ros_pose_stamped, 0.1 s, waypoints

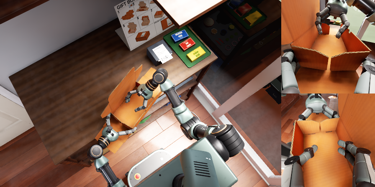R 477 -77 929, -3 77 -64, 98 15 13, 53, tips 0 -36 146, 12 33 147, -12 34 147. L 443 11 901, 35 -89 -29, -93 -36 1, 126, tips 0 87 136, 12 -80 141, -12 -80 141. Base. Camera 158 93 2089, 28 -20 -94, -56 -83 1
right_pose: {position: {x: 0.4771, y: -0.0765, z: 0.9285}, orientation: {x: -0.570, y: -0.704, z: -0.319, w: 0.278}}
right_gripper: {position: 0.0525}
right_thumb: {thumb_x: 0.0000, thumb_y: -0.0365, thumb_z: 0.1460}
right_index: {index_x: 0.0115, index_y: 0.0326, index_z: 0.1465}
right_middle: {middle_x: -0.0115, middle_y: 0.0337, middle_z: 0.1470}
left_pose: {position: {x: 0.4433, y: 0.0115, z: 0.9015}, orientation: {x: 0.665, y: -0.450, z: 0.490, w: 0.340}}
left_gripper: {position: 0.1261}
left_thumb: {thumb_x: 0.0000, thumb_y: 0.0872, thumb_z: 0.1363}
left_index: {index_x: 0.0115, index_y: -0.0800, index_z: 0.1411}
left_middle: {middle_x: -0.0115, middle_y: -0.0801, middle_z: 0.1414}
base: {forward: 0.0000, left: 0.0000, turn_left: 0.000}

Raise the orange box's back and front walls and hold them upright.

right_pose: {position: {x: 0.4703, y: -0.1054, z: 0.9660}, orientation: {x: -0.604, y: -0.651, z: -0.347, w: 0.303}}
right_gripper: {position: 0.0502}
right_thumb: {thumb_x: 0.0000, thumb_y: -0.0350, thumb_z: 0.1453}
right_index: {index_x: 0.0115, index_y: 0.0322, index_z: 0.1464}
right_middle: {middle_x: -0.0115, middle_y: 0.0327, middle_z: 0.1470}
left_pose: {position: {x: 0.4632, y: 0.0552, z: 0.8974}, orientation: {x: 0.628, y: -0.501, z: 0.460, w: 0.378}}
left_thumb: {thumb_x: 0.0000, thumb_y: 0.0679, thumb_z: 0.1448}
left_index: {index_x: 0.0115, index_y: -0.0706, index_z: 0.1447}
left_middle: {middle_x: -0.0115, middle_y: -0.0560, middle_z: 0.1495}
base: {forward: 0.0001, left: -0.0006, turn_left: 0.000}
